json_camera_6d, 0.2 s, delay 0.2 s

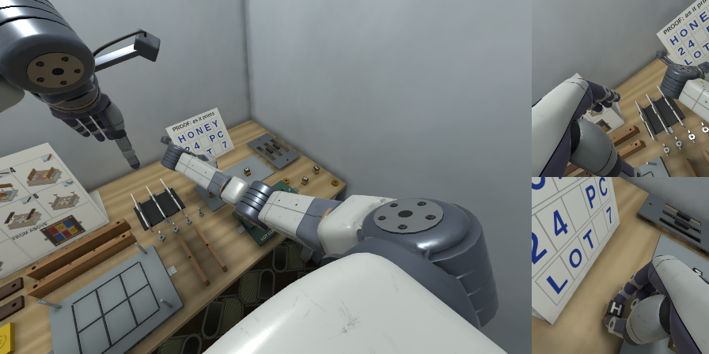R -253 -24 851, -20 51 84, 71 -52 48, 6, tips 15 33 125, 15 64 126, 6 44 74, -10 41 66, -22 39 59. L -270 -59 389, 0 68 74, 65 56 -51, 96, tips 15 12 123, 21 -106 124, 4 -106 125, -13 -107 122, -28 -104 102. Camera 1491, 0 -68 -74
{"right": {"position": [-0.253, -0.024, 0.851], "rotation": [-0.678, -0.688, 0.257, 0.707, -0.516, 0.484], "gripper": 0.006, "thumb": [0.015, 0.033, 0.125], "index": [0.015, 0.064, 0.126], "middle": [0.006, 0.044, 0.074], "ring": [-0.010, 0.041, 0.066], "little": [-0.022, 0.039, 0.059]}, "left": {"position": [-0.270, -0.059, 0.389], "rotation": [0.759, -0.480, 0.440, 0.651, 0.559, -0.513], "gripper": 0.096, "thumb": [0.015, 0.012, 0.123], "index": [0.021, -0.106, 0.124], "middle": [0.004, -0.106, 0.125], "ring": [-0.013, -0.107, 0.122], "little": [-0.028, -0.104, 0.102]}}

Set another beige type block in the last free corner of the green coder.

{"right": {"position": [-0.253, -0.043, 0.830], "rotation": [-0.678, -0.689, 0.258, 0.707, -0.515, 0.484], "gripper": 0.000, "thumb": [0.016, 0.047, 0.120], "index": [0.017, 0.049, 0.121], "middle": [0.006, 0.044, 0.069], "ring": [-0.010, 0.041, 0.061], "little": [-0.021, 0.039, 0.056]}, "left": {"position": [-0.270, -0.059, 0.389], "rotation": [0.759, -0.480, 0.440, 0.651, 0.559, -0.513], "gripper": 0.096, "thumb": [0.015, 0.012, 0.123], "index": [0.021, -0.106, 0.124], "middle": [0.004, -0.106, 0.125], "ring": [-0.013, -0.107, 0.122], "little": [-0.028, -0.104, 0.102]}}
